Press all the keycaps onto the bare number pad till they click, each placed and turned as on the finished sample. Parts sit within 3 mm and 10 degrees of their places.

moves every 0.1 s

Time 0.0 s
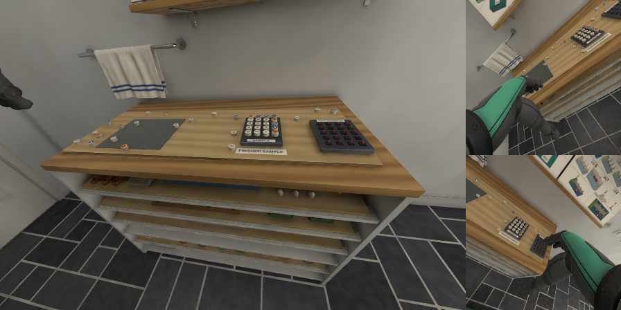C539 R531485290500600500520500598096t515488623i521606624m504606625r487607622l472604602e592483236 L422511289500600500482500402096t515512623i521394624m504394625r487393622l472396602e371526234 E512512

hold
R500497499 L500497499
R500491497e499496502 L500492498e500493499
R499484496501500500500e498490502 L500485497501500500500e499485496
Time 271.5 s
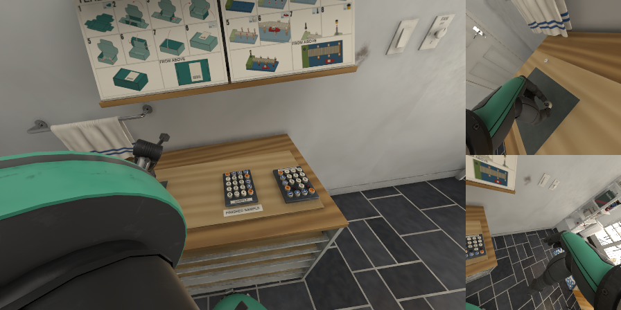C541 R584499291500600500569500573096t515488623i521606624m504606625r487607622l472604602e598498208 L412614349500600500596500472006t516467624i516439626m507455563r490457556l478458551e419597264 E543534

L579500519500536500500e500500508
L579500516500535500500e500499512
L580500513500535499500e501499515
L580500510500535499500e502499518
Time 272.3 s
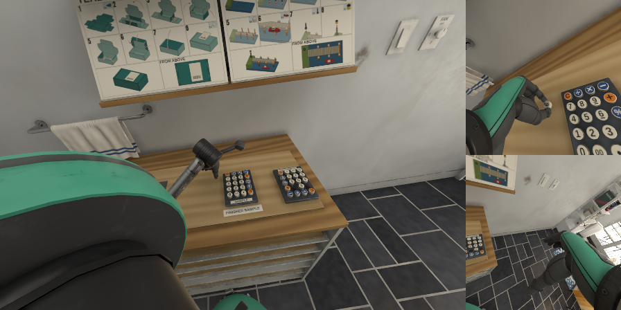C541 R584499291500600500569500573096t515488623i521606624m504606625r487607622l472604602e598498208 L475613356500600500532500405006t516467624i516439626m507455563r490457556l478458551e422596279 E543534

L582501493500535500500
L582500490500536499500
L582500487500536499500
L583501484500535499500
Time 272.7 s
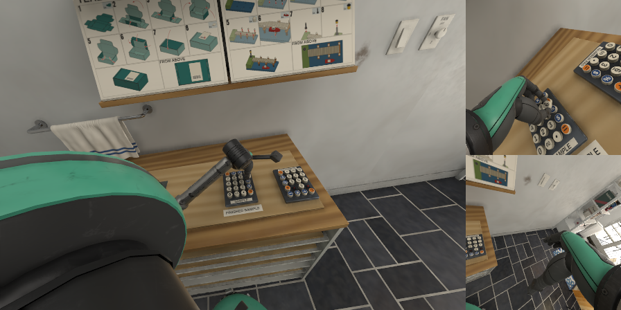C541 R584499291500600500569500573096t515488623i521606624m504606625r487607622l472604602e598498208 L507613352499600500484500401006t516467624i516439626m507455563r490457556l478458551e430596291 E543534

L583503481500534499500
L581504479500534499500
L572505479500530499500
L560504481500525499500
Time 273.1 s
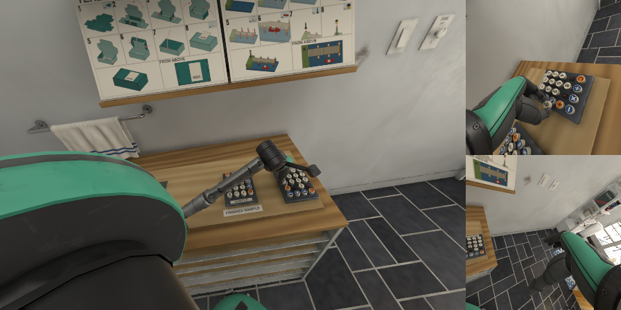C541 R584499291500600500569500573096t515488623i521606624m504606625r487607622l472604602e598498208 L535614344500600500447500415006t516467624i516439626m507455563r490457556l478458551e446597299 E543534

L539503487500516499500
L521502493500509499500
hold
L502501499t501492498i500508498
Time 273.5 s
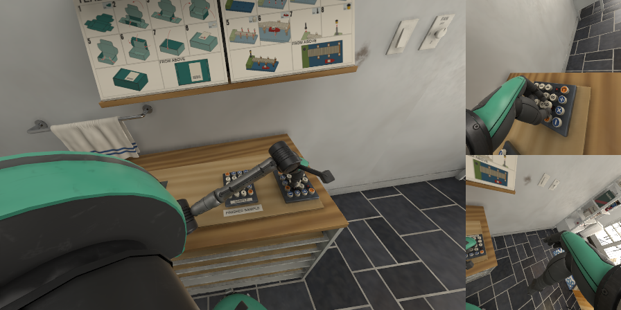C541 R584499291500600500569500573096t515488623i521606624m504606625r487607622l472604602e598498208 L546615341500600500434501425006t516467624i516439626m507455563r490457556l478458551e452597301 E543534

L500500500500500500500t501495499i500505499m500501501r500500501l501500501
L500500500m500501502r500501502l501501502
Lm500501503r500501503
Li501506498l500501502
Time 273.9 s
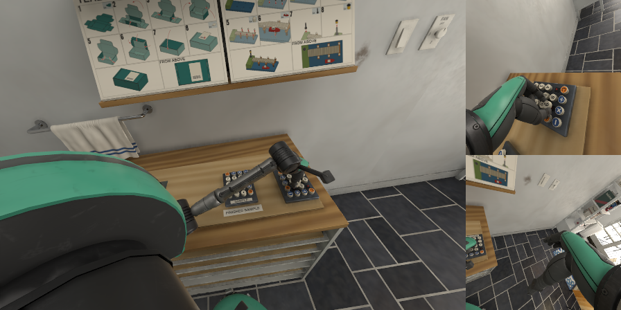C541 R584499291500600500569500573096t515488623i521606624m504606625r487607622l472604602e598498208 L546615341500600500434500425006t516468625i515438626m507456565r490458558l479459553e452597301 E543534

hold
hold
L498504501
L497507502
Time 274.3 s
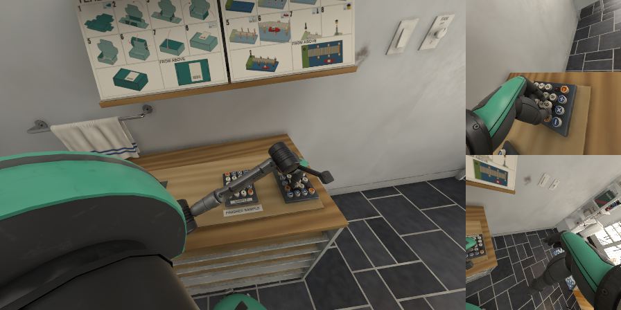C541 R584499291500600500569500573096t515488623i521606624m504606625r487607622l472604602e598498208 L546616341500600500434500425006t516468625i515438626m507456566r490458559l478459554e452597301 E543534

L498510501m499500501r500500501
L499510501
L500510500
L500507500
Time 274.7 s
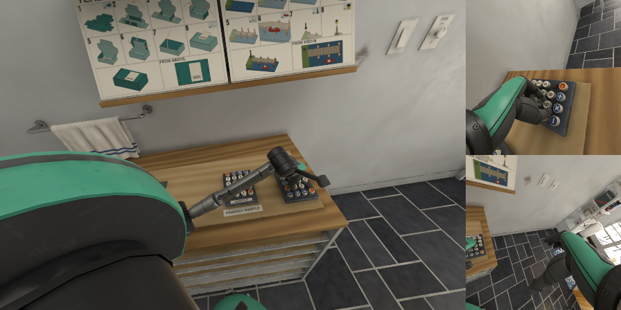C541 R584499291500600500569500573096t515488623i521606624m504606625r487607622l472604602e598498208 L545620341500600500434500425006t517468625i515438626m506456567r490458560l478459554e451597300 E543534

L500504500
L499503500t499494498
Lt499493498i501507498r500500499
Lt499492498i501508498m500500499r500500498l500500499
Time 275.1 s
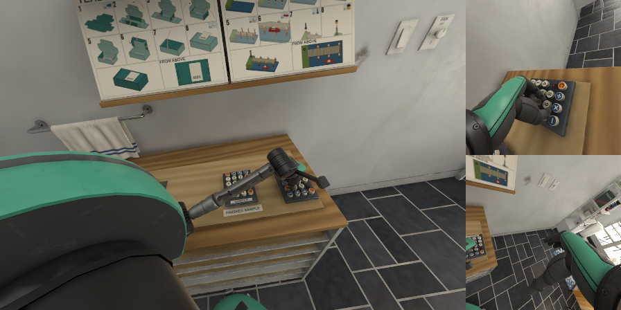C541 R584499291500600500569500573096t515488623i521606624m504606625r487607622l472604602e598498208 L545621341500600500434501425005t517467624i515438626m506456567r490458559l478459554e450598299 E543534

Lt499491497i501509497m500499498
Lt499490497i501510497r500499498l500499498
Lt499489497i502511497m500499498r500499498
Lm500500498
hold
L500500500t500495499i501506499
Lt500500499i499500500m500500501r500500501
L500499500t500501500i500499500
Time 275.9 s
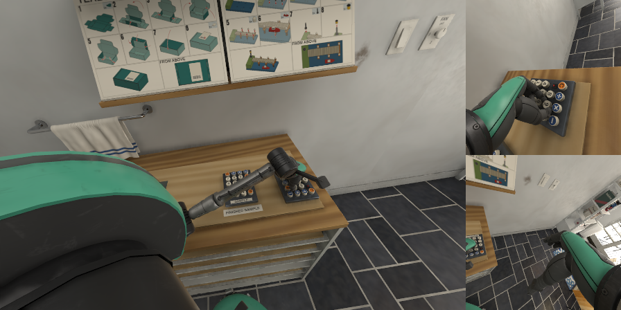C541 R584499291500600500569500573096t515488623i521606624m504606625r487607622l472604602e598498208 L545621341500600501434501424006t517468624i516438626m506455563r490457557l478458552e451598299 E543534

Lt500502500i500498500
L500496500t500502500i500498499
L500491500t500503500i500498499
L498488499499500501500t500503500i500498500
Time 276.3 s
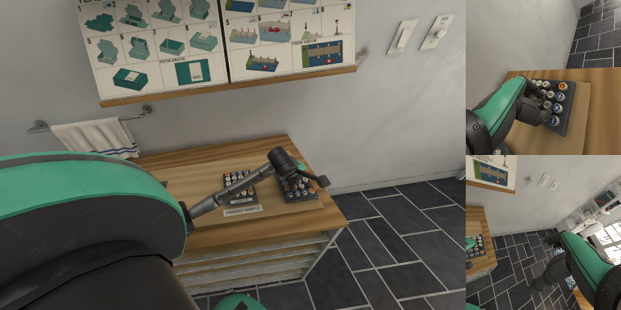C541 R584499291500600500569500573096t515488623i521606624m504606625r487607622l472604602e598498208 L545619341500600500434500424010t517470624i515436625m506455564r490457558l478458552e451598300 E543534

L496489497496500503500t499502500m500500502r500501501l500501501
L494492495495500505500m500502504r500500503l500500503
L494496493495500505500t499501500m500500503r500502506l501502505e502496506
L495502494496500503500t499501500m500502505l500501503
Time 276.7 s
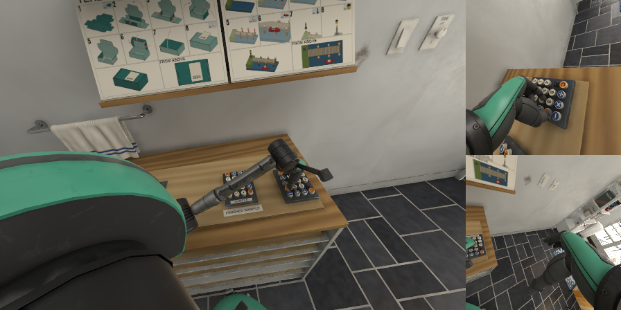C541 R584499291500600500569500573096t515488623i521606624m504606625r487607622l472604602e598497208 L544616340496600496435494425012t516472624i516434626m506456567r490458560l478459554e453596302 E543534

L497507497r500501504l500500503
L499513499m500501504l500500502
L500516500r500500502
L499519499i499499500m500500502
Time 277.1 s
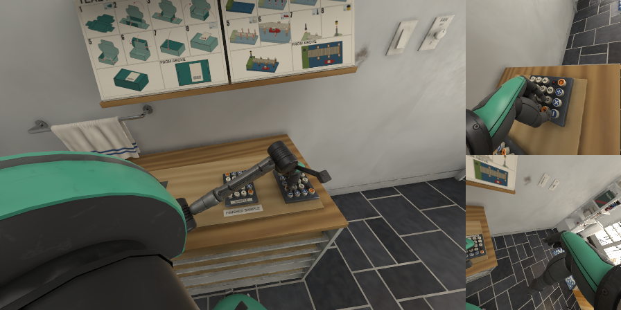C541 R584499291500600500569500573096t515488623i521606624m504606625r487607622l472604602e599498208 L543618339496600494435493425011t515473624i516436625m506458572r490460565l478460558e452597302 E543534

L498518498m500499502l501500501
Li499496501
Li499495502
Li499494502m500499501l500501501
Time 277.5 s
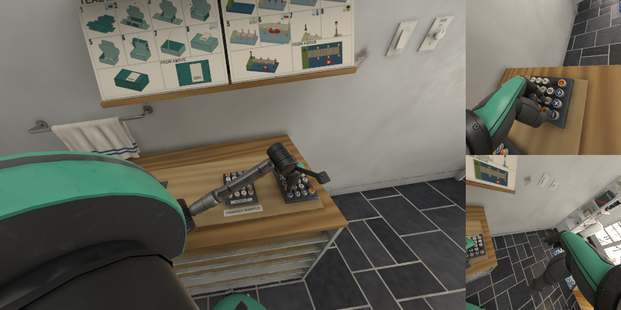C541 R584499291500600500569500573096t515488623i521606624m504606625r487607622l472604602e599498208 L544619340497600495435495424011t515473624i515437624m506457573r490460566l479460559e451597302 E543534

L497515497i499493502
L497507497i499492503
L497499497i499492503
L495496499
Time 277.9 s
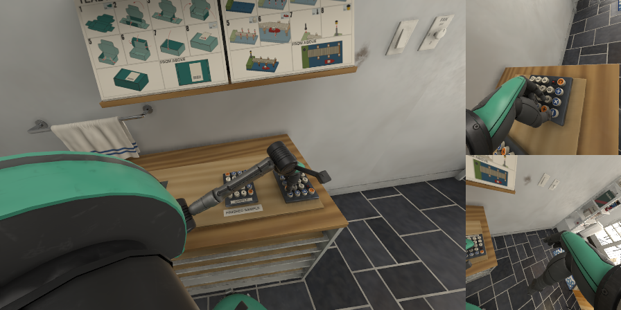C541 R584499291500600500569500573096t515488623i521606624m504606625r487607622l472604602e599498208 L542617338495600494435492425013t515473624i515433626m506456574r490460566l479461559e451597301 E543534

L490496502500499501500i499495501
L474494504502496499500
L456491505503493497500i500502499
L439490507504490497500i501504499
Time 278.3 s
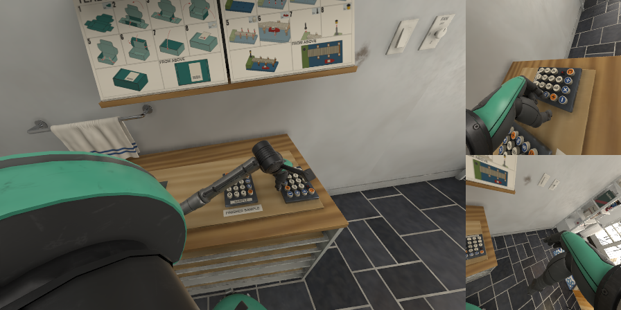C541 R584499291500600500569500573096t515488623i521606624m504606625r487607622l472604602e598498208 L530615340498600496440496420015t515473624i515431626m506456574r490460566l479461559e442596300 E543534

L428492510504488497500
L423495512503487498500i500502499
L421498512502487499500e443484460
L421499512501487500500e454486453
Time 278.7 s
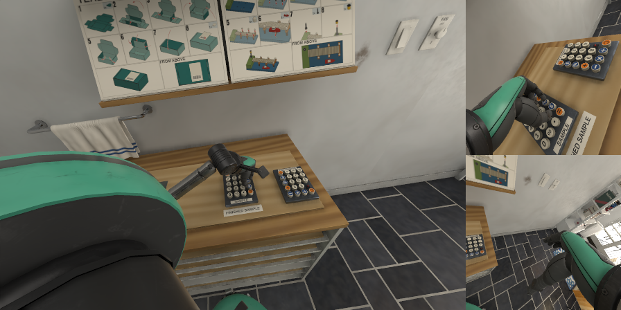C541 R584499291500600500569500573096t515488623i521606624m504606625r487607622l472604602e598497208 L499613345501600500455501411013t515473624i515433625m506456574r490460566l479461559e418590288 E543534

L421500513500487501500
L421500513500486501500
L420500514500486501500
L419501514500486501500
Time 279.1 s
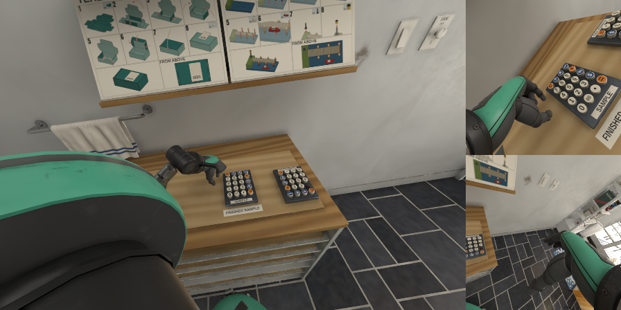C541 R584499291500600500569500573096t515488623i521606624m504606625r487607622l472604602e598498208 L468613351501600501472501404013t515473624i515434625m506456574r490460566l479461559e406586268 E543534

L419501514500486501500
L419501514500486500500
L419501514500486500500
L420501513500486501500
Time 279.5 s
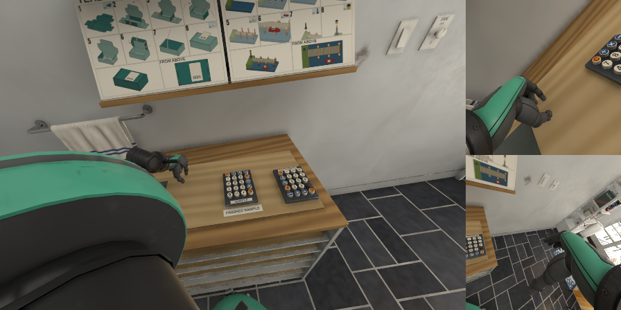C541 R584499291500600500569500573096t515488623i521606624m504606625r487607622l472604602e598498208 L436613356501600500491500400013t515473624i515434625m506456574r490460566l479461559e403583255 E543534

L420500513500486501500e494492492
L420500513500487501500e493491498
L420500514500487501500
L420501514500486501500
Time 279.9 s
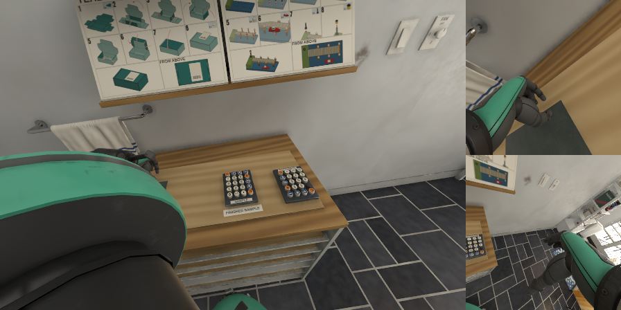C541 R584498291500600500569500573096t515488623i521606624m504606625r487607622l472604602e598497208 L408613361501600500506500400013t515473624i515434625m506456574r490460566l479461559e401580254 E543534

L420502513500486500500
L421504514501487501500
L423507513501487501500
L432509512500488501500
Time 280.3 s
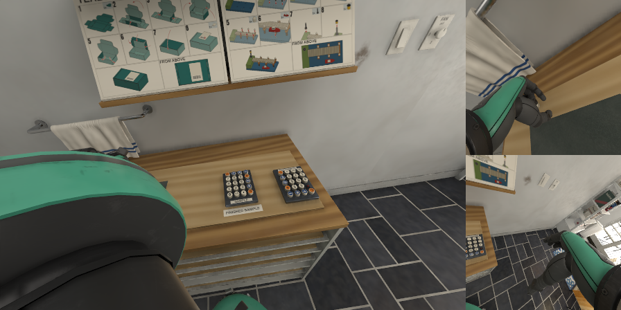C541 R584499291500600500569500573096t515488623i521606624m504606625r487607622l472604602e598498208 L372616366501600500527500404013t515473624i515434625m506456574r490460566l479461559e398577261 E543534

L445509509500490501500
L464506506500494501500
L481504503500497501500
L494501502
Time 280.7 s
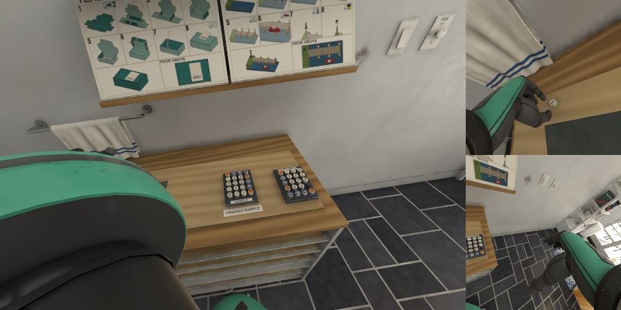C541 R584499291500600500569500573096t515488623i521606624m504606625r487607622l472604602e599498208 L359618368501600500534500406013t515473624i515434625m506456574r490460566l479461559e397575268 E543534

L499500501500499501500
hold
hold
hold
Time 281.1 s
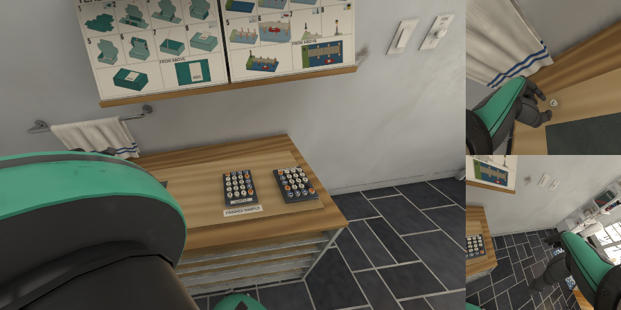C541 R584499291500600500569500573096t515488623i521606624m504606625r487607622l472604602e598498208 L359618369501600500534500406013t515473624i515434625m506456574r490460566l479461559e397575268 E543534

L502507506
L503515511
L502519511
L501518506
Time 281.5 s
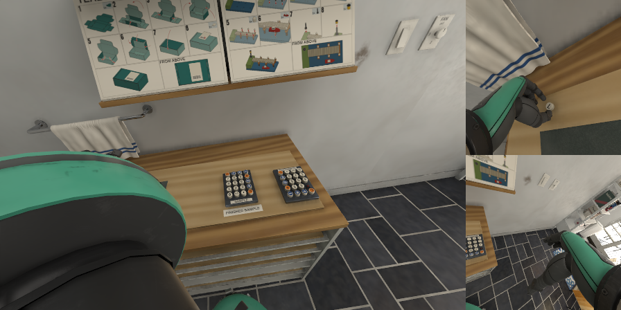C541 R584499291500600500569500573096t515488623i521606624m504606625r487607622l472604602e598498208 L360624372501600500534500406013t515473624i515434625m506456574r490460566l479461559e398576271 E543534

L500514502
L500509500
hold
L500501500
hold
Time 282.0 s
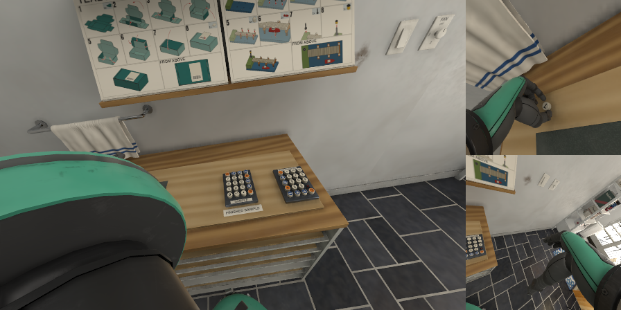C541 R584499291500600500569500573096t515488623i521606624m504606625r487607622l472604602e598498208 L360627372501600500534500406013t515473624i515434625m506456574r490460566l479461559e399577272 E543534

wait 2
L500501499t500496500i500503500
L500500498
L500501498t500496500i500503500
L500500499t500495500i500503500
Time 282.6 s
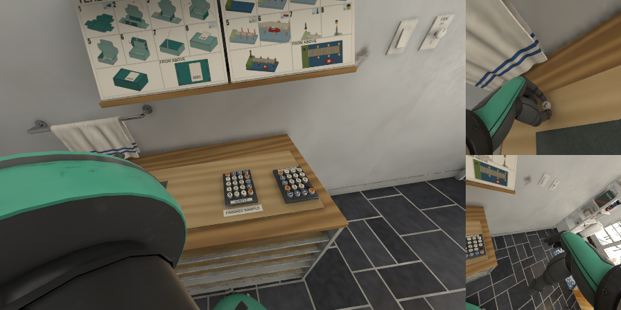C541 R584499291500600500569500573096t515488623i521606624m504606625r487607622l472604602e598498208 L360627372501600500534500406009t515470624i515436625m506456574r490460566l479461559e399577271 E543534

L500495500i500503500
L501489500t500495500i500504501
L504487503t500498499i500502499e496495499
L510489508t500494498i501507498m500500498r500500498l500500499e497495502
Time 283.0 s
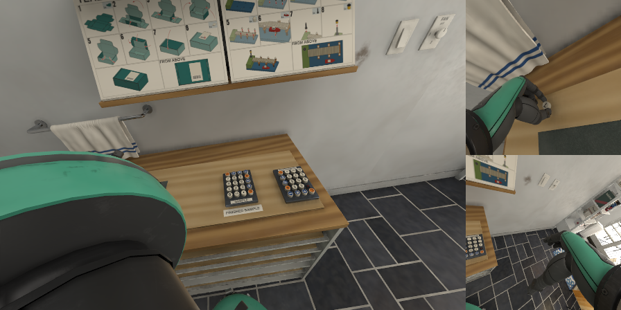C541 R584499291500600500569500573096t515488623i521606624m504606625r487607622l472604602e598498208 L361623372500600500534500406007t515468625i515437626m506456574r490460566l479461559e398576271 E543534

L525486520500499500500t501490496i502510496m500500497r500500497l501500497
L543480533500498500500m500500497
L560479544500496500500t501489497i502510497m500500497r500500497l501499497
L571482549500495500500m500500497r500500497l501499497
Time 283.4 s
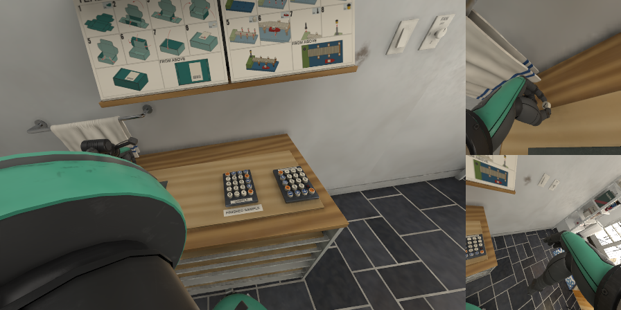C541 R584498291500600500569500573096t515488623i521606624m504606625r487607622l472604602e598497208 L376617384500600500537500407005t515467624i516438625m507456571r490460563l479461556e399575278 E543534

L576488548500495500500m500500497
L576493544501495500500i501510497m500500497r500500497l500500498e513491543
L574497538501495500500e514489542
L574498533500495499500m500500497r500499497l500500498
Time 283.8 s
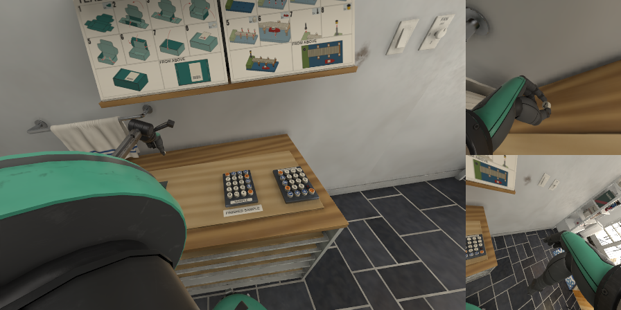C541 R584499291500600500569500573096t515488623i521606624m504606625r487607622l472604602e598498208 L406614402500600501544501410005t515467624i516438625m507456567r491460559l479460554e404572295 E543534

L573500527500495499500
L572499523500495499500m500500497l500499498
L570501516500494499500m500500497r499499499
L569500512500494499500
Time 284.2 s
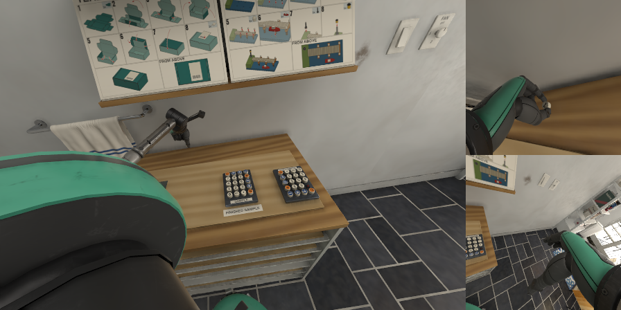C541 R584498291500600500569500573096t515488623i521606624m504606625r487607622l472604602e598497208 L435613411500600500550500414005t515467624i516438625m507456564r490459557l479459551e414568311 E543534

L570501507500495499500
L570500503500496500500m500499500r500499499l500499500
L570500497501495500500
L569499492501495499500
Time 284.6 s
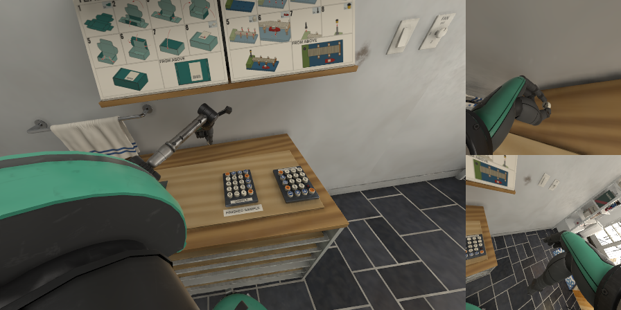C541 R584498291500600500569500573096t515488623i521606624m504606625r487607622l472604602e598497208 L463613412500600500557500417006t515467624i516438625m507455563r490458556l478459551e431572319 E543534

L568500486500495499500
L567500481500495499500
L566500476500495500500
L566500471500495500500
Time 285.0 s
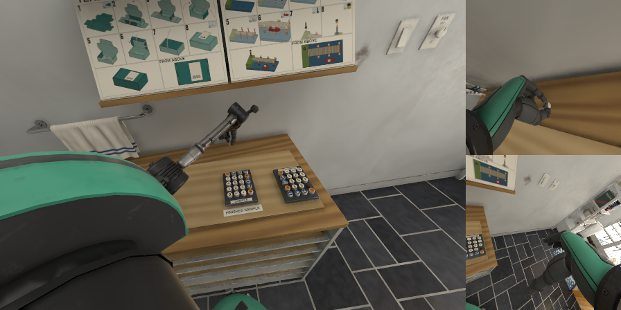C541 R584498291500600500569500573096t515488623i521606624m504606625r487607622l472604602e598497208 L490613405500600501562500422006t515467624i516438625m507455563r490458556l478458551e449577322 E543534

L565500466500495500500
L564500461500495499500e540506495
L563500455500495499500e539505492
L559500452500495500500
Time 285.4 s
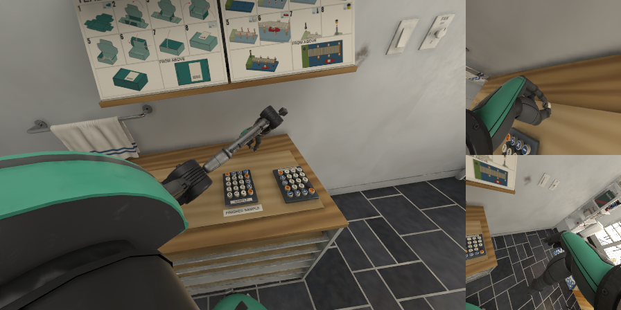C541 R584499291500600500569500573096t515488623i521606624m504606625r487607622l472604602e598497208 L516613390500600501568501426006t515467624i516438625m507455563r490458556l478458551e465580320 E543534

L547501459499497500500
L532501470499498500500
L523501477499498499500
L522499479500498499500e524509484
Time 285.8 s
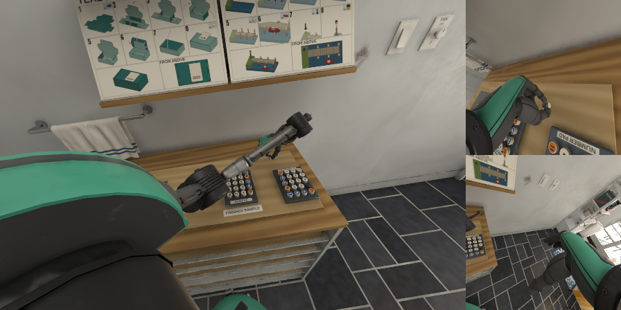C541 R584499291500600500569500573096t515488623i521606624m504606625r487607622l472604602e598498208 L531614376500600501571500429006t515467624i516438625m507455563r490458556l478458551e476582315 E543534

L522499478500498500500e533515470
L528501469500498500500e544518456
L538503454500497500500e551513445
L545504443500496500500e552505442
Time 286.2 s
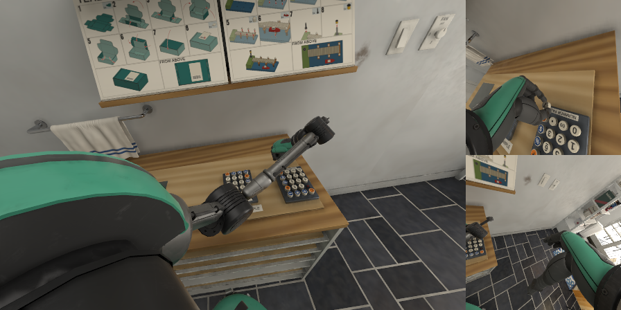C541 R584499291500600500569500573096t515488623i521606624m504606625r487607622l472604602e598498208 L543614363501600500573499431006t515467624i516438625m507455563r490458556l478458551e492588300 E543534

L544505442500496501500e545498447
L536505450500496501500t502490497e533494458
L523503467e520495474
L512501483
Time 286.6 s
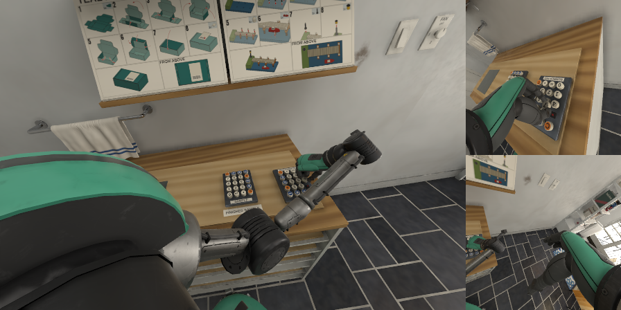C541 R584499291500600500569500573096t515488623i521606624m504606625r487607622l472604602e598498208 L557615343500600500576500435006t516467624i516438625m507455563r490458556l478458551e506586282 E543534

hold
L501500499
hold
hold
hold
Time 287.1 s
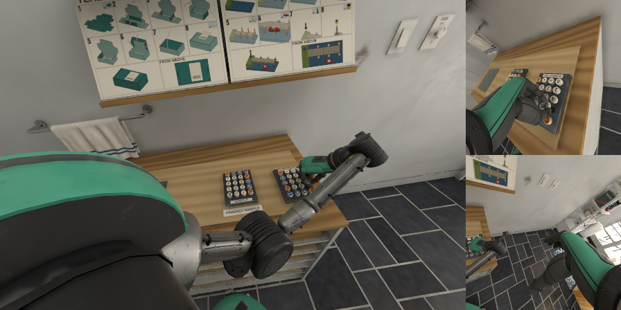C541 R584499291500600500569500573096t515488623i521606624m504606625r487607622l472604602e598498208 L558616342500600500576500435006t516467624i516438625m507455563r490458556l478458551e506586281 E543534

L501503498
L502508496500501500500e497502500
L502511496e495504502
L501511499500501500500e494504504
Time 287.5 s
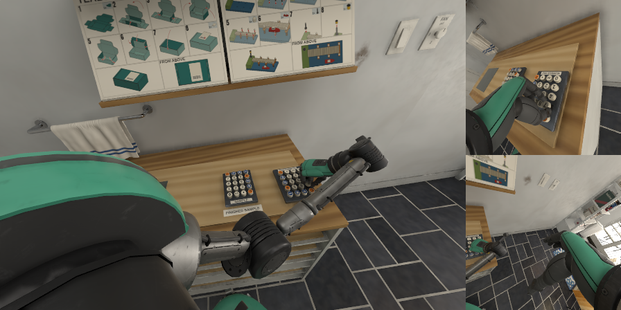C541 R584499291500600500569500573096t515488623i521606624m504606625r487607622l472604602e598497208 L559619341500600500575500434006t516467624i516438625m507455563r490458556l478458551e506587282 E543534

L501510500e495503504
L500507500e496501504
hold
hold
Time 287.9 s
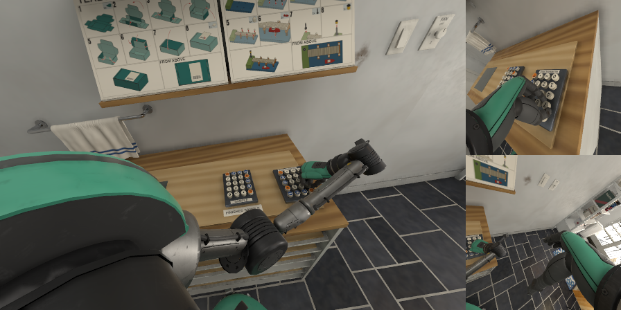C541 R584499291500600500569500573096t515488623i521606624m504606625r487607622l472604602e598498208 L559621341500600500575500434006t516467624i516438625m507455563r490458556l478458551e504587283 E543534

L500502500
L500502500
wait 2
L499501500t500495499i501505499
L500500500t499500500i500501500
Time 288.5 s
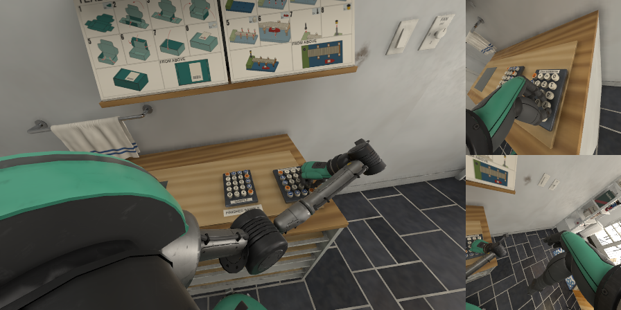C541 R584499291500600500569500573096t515488623i521606624m504606625r487607622l472604602e598498208 L559621341500600500575500434006t516467624i516438625m507455563r490458556l478458551e504587283 E543534

L500499500t500501500i500499500
L500498499t500501500i500498500
L500494499t501502500i500498500
L500490499i500498500e503499495
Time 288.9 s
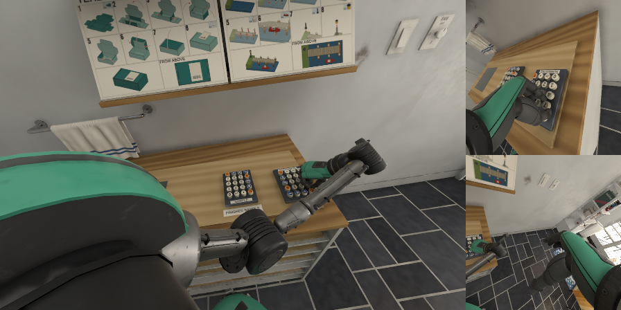C541 R584499291500600500569500573096t515488623i521606624m504606625r487607622l472604602e598498208 L559620340500600500575500434009t516469624i516436625m507455563r490458556l478458551e504587283 E543534

L502488497498500497500t500502500r500500501e505498492
L504490495496500495500t499502500m500501505r500502503l500500503e505498490
L505494493496500494500t499502500m500502507r500502506l500501504
L504499493496500496500i499499500m500502508r500501504l501502506
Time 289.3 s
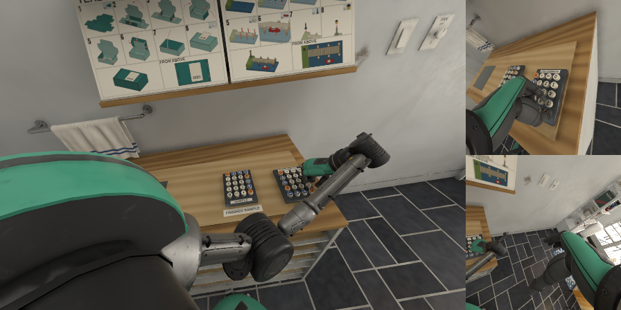C541 R584499291500600500569500573096t515488623i521606624m504606625r487607622l472604602e598498208 L561616339506600496575493434012t516472624i516434625m507456567r490459559l478459554e506587280 E543534

L503505495m499499504
L502510498499500499500m499499503r500500502l500500502e496503502
L500515500m500500502l500500502e492505506
L499518500m500500502r500500502e491505508
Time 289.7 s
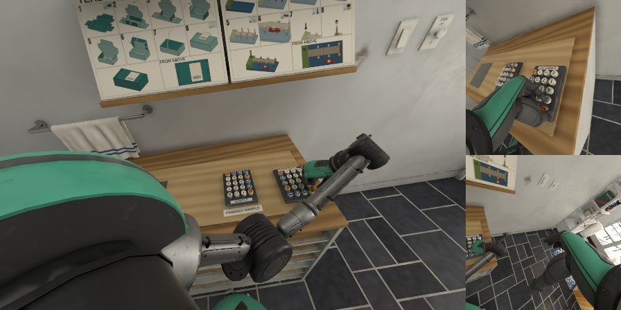C541 R584499291500600500569500573096t515488623i521606624m504606625r487607622l472604602e599498208 L562618338508600495575491435012t515472624i515434625m506456572r490460563l478460558e506587281 E543534

L500519499m500500502r500500502e493504505
Lr500500502
Li500497502r500500502l500501501
hold
